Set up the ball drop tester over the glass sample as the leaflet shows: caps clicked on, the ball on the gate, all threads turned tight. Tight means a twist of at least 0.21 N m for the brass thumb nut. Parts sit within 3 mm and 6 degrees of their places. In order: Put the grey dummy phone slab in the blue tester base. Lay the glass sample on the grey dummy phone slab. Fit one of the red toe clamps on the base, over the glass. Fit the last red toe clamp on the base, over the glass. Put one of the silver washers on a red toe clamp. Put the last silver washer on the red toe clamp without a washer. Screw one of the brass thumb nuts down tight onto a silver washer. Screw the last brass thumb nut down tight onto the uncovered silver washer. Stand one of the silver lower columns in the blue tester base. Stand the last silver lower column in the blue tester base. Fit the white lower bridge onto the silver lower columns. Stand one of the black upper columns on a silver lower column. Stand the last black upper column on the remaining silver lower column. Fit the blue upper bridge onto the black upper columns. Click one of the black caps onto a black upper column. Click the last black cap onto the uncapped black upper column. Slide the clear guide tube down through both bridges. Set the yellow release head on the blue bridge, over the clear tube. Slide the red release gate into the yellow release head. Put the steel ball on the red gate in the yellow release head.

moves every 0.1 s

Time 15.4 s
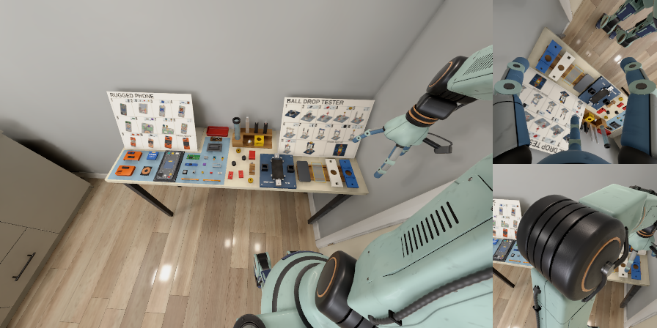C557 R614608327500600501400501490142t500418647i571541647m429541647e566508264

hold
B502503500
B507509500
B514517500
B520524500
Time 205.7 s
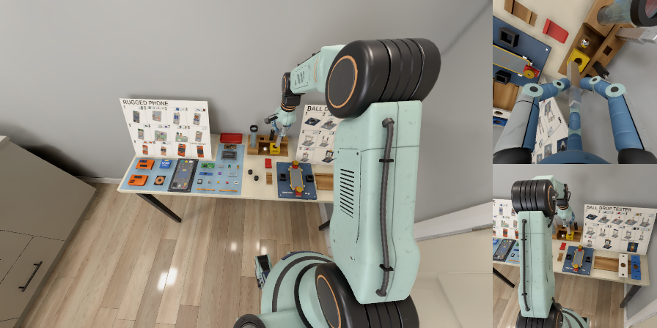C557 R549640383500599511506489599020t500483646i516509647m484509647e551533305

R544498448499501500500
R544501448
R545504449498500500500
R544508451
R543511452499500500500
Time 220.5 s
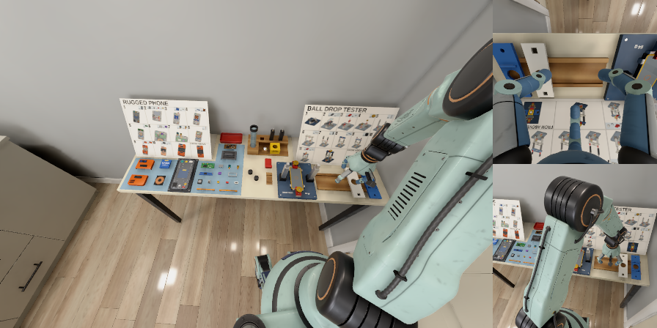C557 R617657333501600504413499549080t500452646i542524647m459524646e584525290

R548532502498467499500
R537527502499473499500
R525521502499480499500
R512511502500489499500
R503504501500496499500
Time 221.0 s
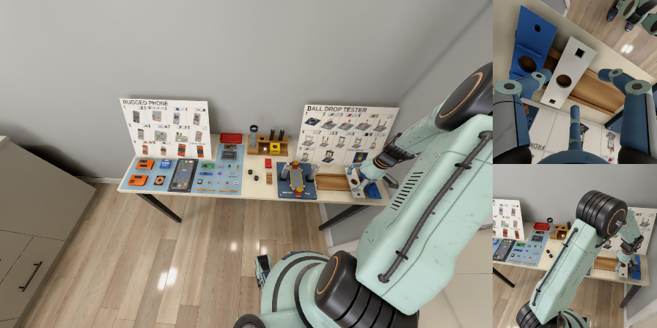C557 R635669333500600501400500507080t500452646i542524647m459524646e597538296

hold
hold
R501508499
R502515499
R502518499
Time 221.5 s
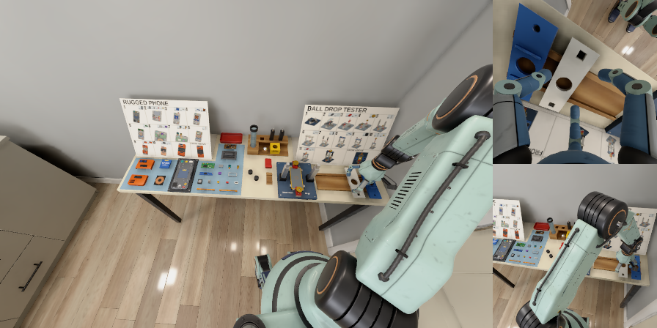C557 R635672333500600501400500507080t500452646i542524647m459524646e598540297

R501517499
R500515499
R500512500
R500507500
hold
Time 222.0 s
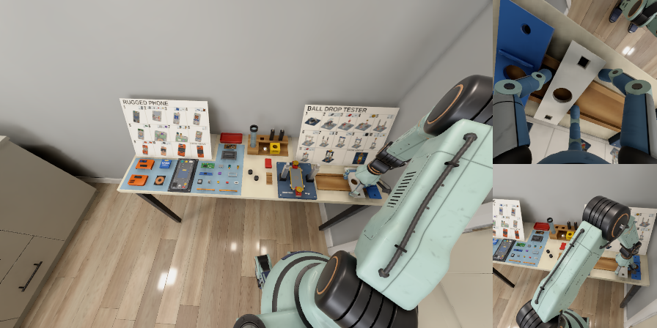C557 R635679333500600501400500507080t500452646i542524647m459524646e600545300

R500500500
hold
Rt500505500i496498500m504497500
hold
Rt500505500i496497500m504497500
Rt500505500i496497500m504498500
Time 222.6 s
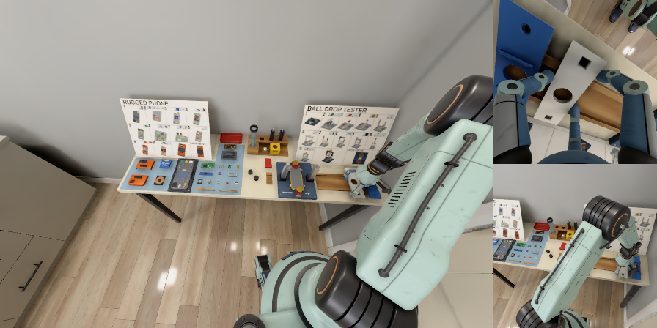C557 R636679333500600501400500507071t500456647i538522647m462522646e600545300

Rt500499500i496497500m500500501
Rt500499500i495497500m499500500
Rm499500500
Rt500503500i499499500m503498500
Rt500507499i496497499m507496499
Rt500510498i491494497m511493497
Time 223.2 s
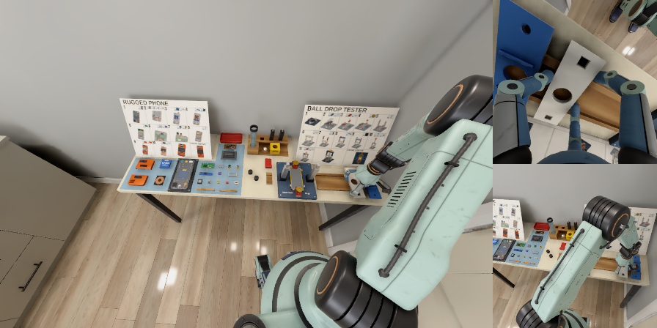C557 R636679333500600501400500507069t500455647i535521647m463521647e600545300

Rt500510498i490493497m510493497
R500497500t500512498i490491497m508493498
R500495500i494492498m505493499
R500491500t500511498i496492498m504493499
R498487500500502500500i496491499
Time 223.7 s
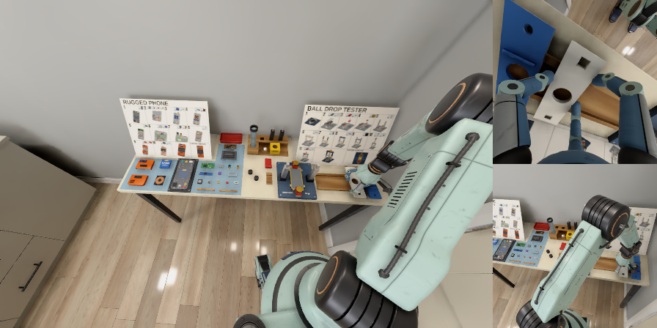C557 R635678333500600501400500507061t500457646i530520645m469520646e600543299

R489478499500509500500
R477469498500517500500i497491499m503492499
R463461497500525501500
R453457498500530501500
R447458501500532500500i497491498m502492499
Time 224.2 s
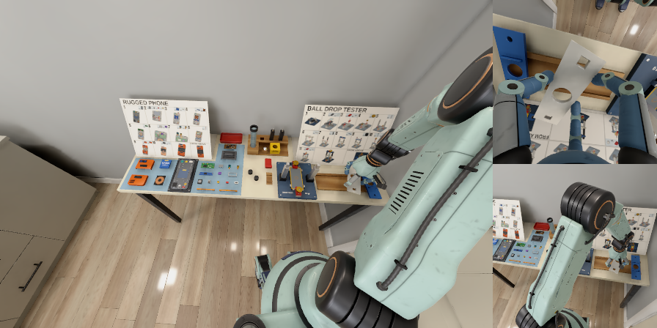C557 R620660332500600502409500542061t500456646i531519646m469520646e586528292

R443461503499533500500
R441465506499534501500
R440469509500535501500
R438474513500535501500i498491499m501492499
R437479516500535501500
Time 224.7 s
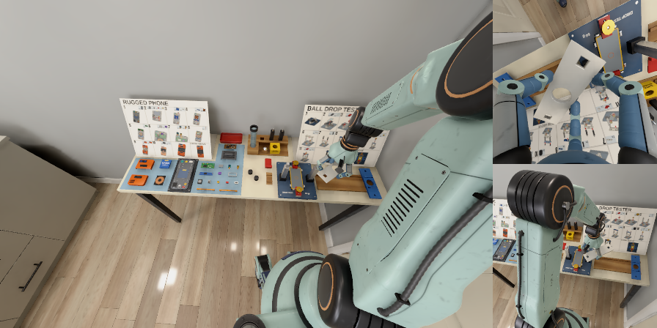C557 R588642336501600501453499588061t500456646i531519646m469519646e566515281

R438487519500534501500
R441495521500533502500
R457506517500526502500
R473514513500519501500
R487511507500510501500
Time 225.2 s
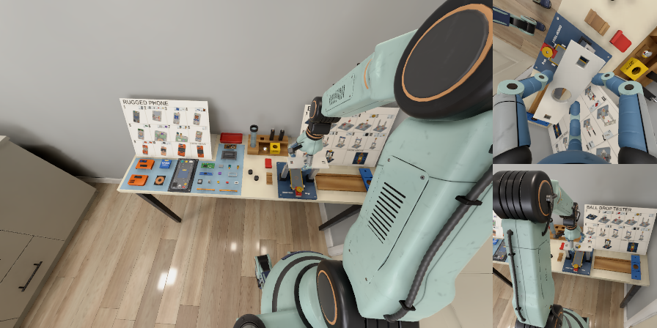C557 R562641345501600501504499600062t500456646i531519646m469519646e557517285

hold
hold
hold
R499504502499500500500
R499507503
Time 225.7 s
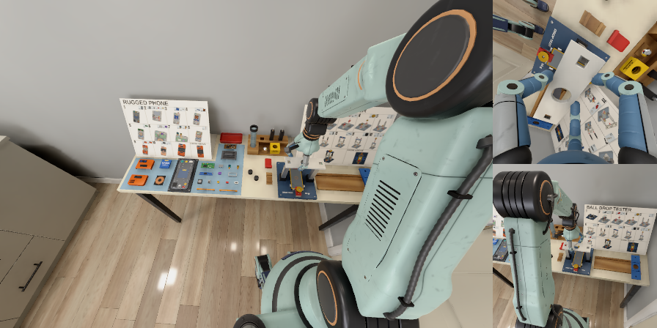C557 R561643346500600500507500600062t500456646i531519646m469519646e556518286

R499507502499500500500
R500507500
R500510500
R500512500
R500511500
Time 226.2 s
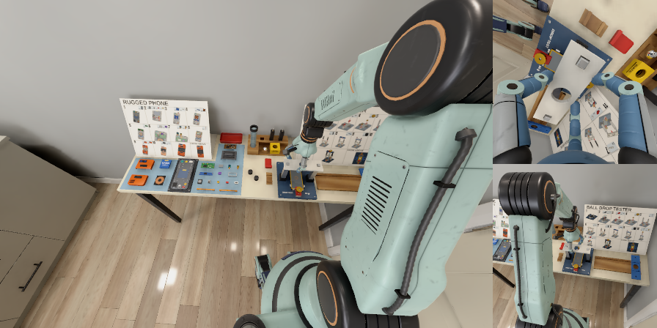C557 R561648347500600499507501600062t500456646i531519646m469519646e557520290

R500510500
R500506500
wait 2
Rt500509499i497495499m501495500
R500500500t500503500i499498500m500498500
Rt500499500i501500500m499500500
Rt500497500i503501500m497502500
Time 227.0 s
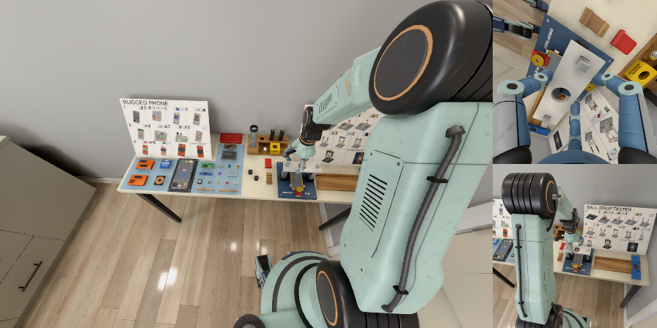C557 R561650347500600500507500600063t500455647i531519646m468519646e557522292

Rt500495500i505502500m495502500
Rt500492500i514507500m488506500
Rt500496500i511505500m490505500
Rt500501500i507503500m494503500
hold
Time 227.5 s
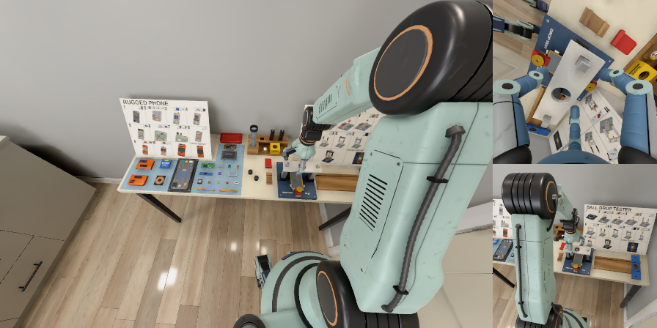C557 R561650347500600500507500600084t500448647i543525646m457525646e557522292

hold
R500499500
R500496500
R500492500
R500488500
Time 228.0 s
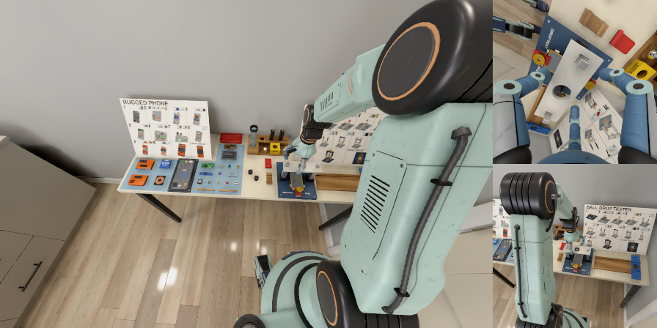C557 R561648347500600500507500600083t500450647i543525646m457525646e557521291

R500486500
R500485500
R500485500
R500491500
R500497500
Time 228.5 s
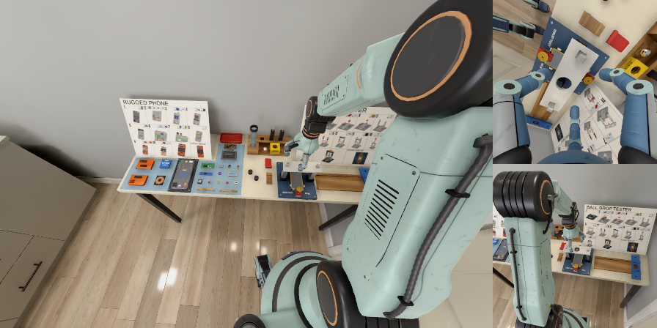C557 R561641347500600500507500600083t500450647i543525646m457525646e556518286

R500500500
hold
R499500502t500506500i495497500m505497500
R496501511t500512500i490494500m510494500
R492503523501500500500t500512500i490494500m510494500
R488505537502500500500t500512500i490494500m510494500
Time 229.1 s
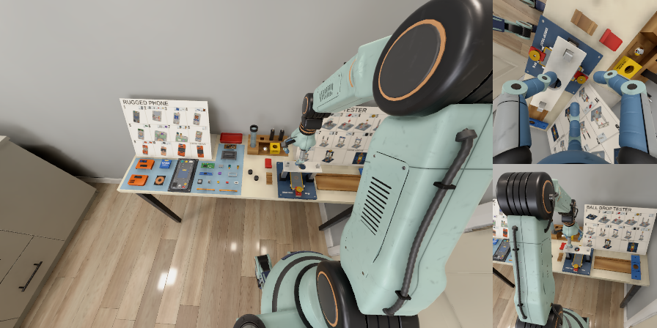C557 R559642354500600500507500600061t500462647i534519647m466519646e556520289

R486506548502500500500t500513500i490494500m510494500
R487507553503500500500t500512500i490494500m510494500
R489508557503500500500t500506500i496498500m504498500
R492508558504500500500t500503500i495498500m504498500
R495509558504500500500t500504499i496498499m503498499
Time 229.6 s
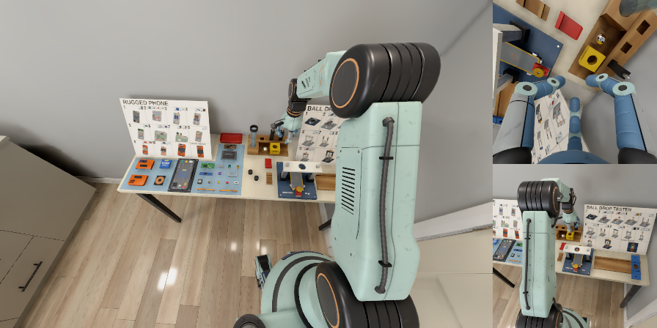C557 R553646384500600505507495600037t500475647i524514647m476514646e553535307

R499510556504500500500t500508497i491495497m509495497
R502510551t500499500i499499500m501499500
R504509540503500500500t500497501
R505508528503500500500
R503504514m499501501
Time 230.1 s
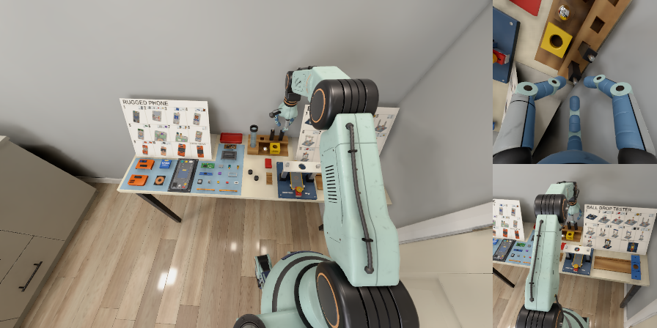C557 R555651406501600508507492599033t500476647i521512646m478512646e554555320

hold
R500500500
R500500500
R500502500
R500509500
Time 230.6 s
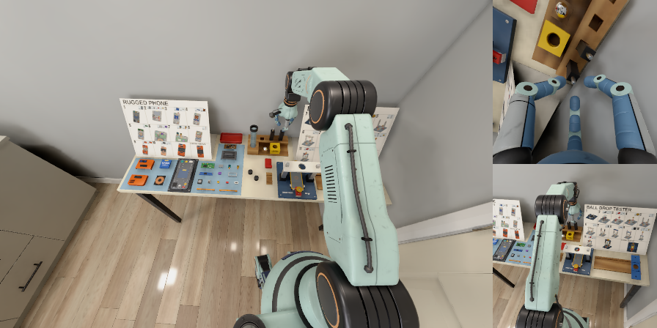C557 R555651407501600509507491599033t500476647i521512646m478513647e554556321

R500516500501499500500
R500519501
R500517501
R500515500
R500512500
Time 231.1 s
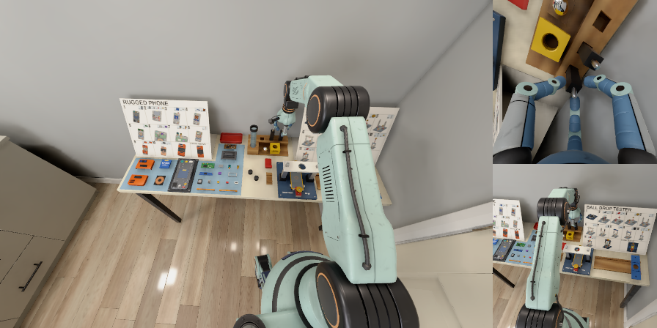C557 R555660407500600509506491599033t500476647i521512646m478513647e554561322

R500506500
R500502500
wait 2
Rt500505500i496498500m505497500
hold
Rt500505500i496498500m505497500
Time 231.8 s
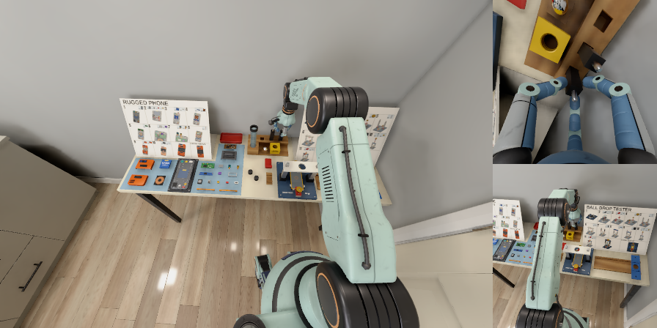C557 R555662407500600510506490599027t500479647i519511646m481511647e554561323

Rt500505500i496498500m505497500
Rt500505500i496498500m505497500
Rt500501499i499499499m502499499
Rt500504497i495497497m506497496
Rt500507496i491495495m510495494
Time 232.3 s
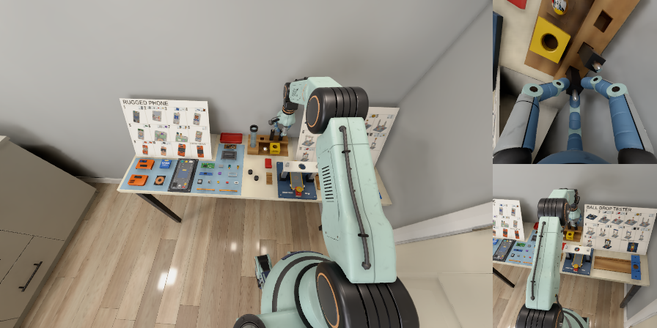C557 R555661407500600510506490599021t500482646i517510646m484509647e554561323

R500498500m509495495
R500494500t500506498
R500488500m508496497
R500482500
R500476495
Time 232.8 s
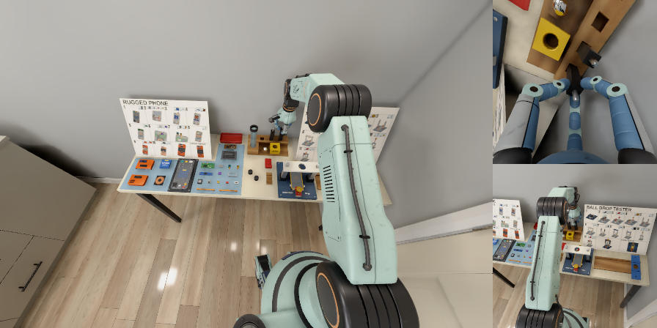C557 R555658407500600510506490599019t500483646i517509646m485509646e554559322

R499472485
R501468471
R505468456
R510469448499501500500
R515471445
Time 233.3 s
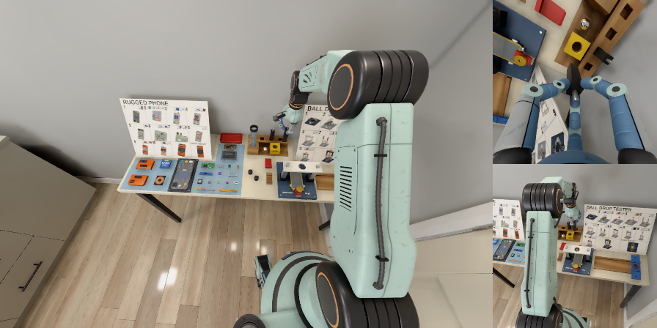C557 R556642392500599510506490599019t500483646i517509646m485509647e555536307

R520474446
R524475447
R528476448
R531477448
R533480452
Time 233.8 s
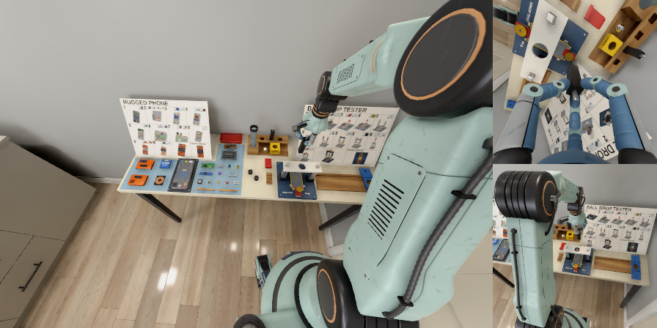C557 R569627360500599510507490599019t500483646i517509646m485509647e559516283

R535483455
R530490464
R523498475
R513503487
R506502495
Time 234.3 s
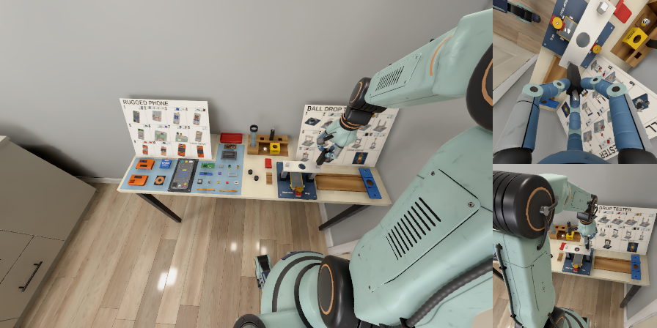C557 R583623343500600510507490599019t500483646i517509646m485509647e561510270

hold
hold
hold
R500504500500501500500
R500507499i491497497m509495496
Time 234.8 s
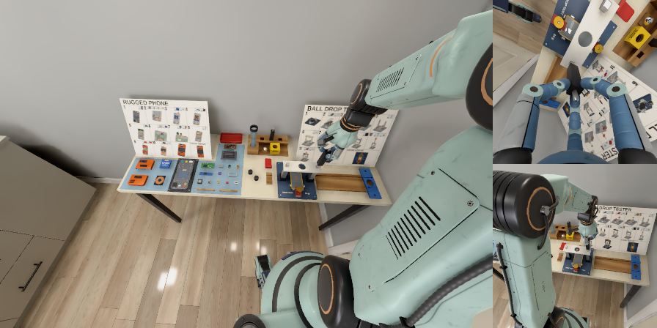C557 R583624342501600509508491599019t500483646i517509646m485509647e561510271

R500508499500501499500
R500508500
R499510500
R500511500
R500507500
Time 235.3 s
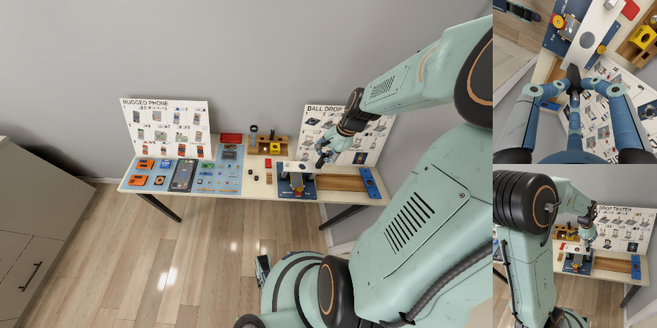C557 R583629342502600509508491599019t500483646i516510646m485509647e562511273

hold
R500501500
hold
Rt500504498i494497497m507497496
Rt500501499i498499499m502499499
Rt500499500i501501500m499501500
Rt500497500i503502500m497501500
Rt500495500i504502500m496502500
